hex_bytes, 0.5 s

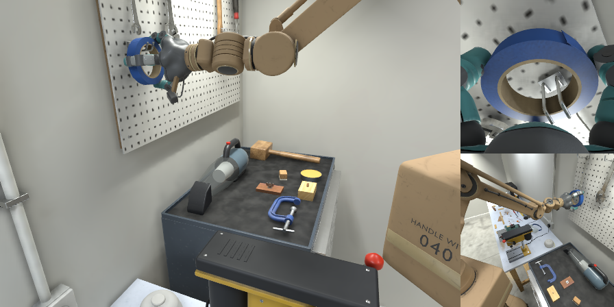R -202 35 756, -92 7 40, -23 -90 -36, 103, tips 0 -59 120, 55 32 120, -54 31 120. Camera 496, -1 35 94, 100 2 0

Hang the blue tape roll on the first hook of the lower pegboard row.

8277B681F8008008003A580074F80B8EA884814718883813
